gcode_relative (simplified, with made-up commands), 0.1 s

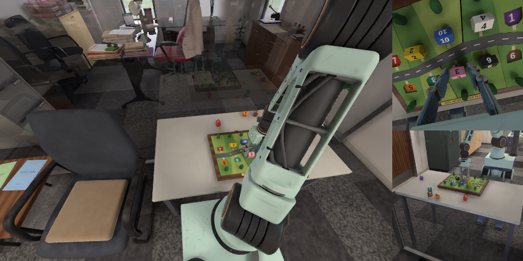R 333 -213 777, -2 1 -100, 1 -100 -1, 46. Base. Camera -4 126 1412, 63 -8 -77, -12 -99 0

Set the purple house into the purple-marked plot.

G91 G1 X0.0 Y0.0 Z5.0
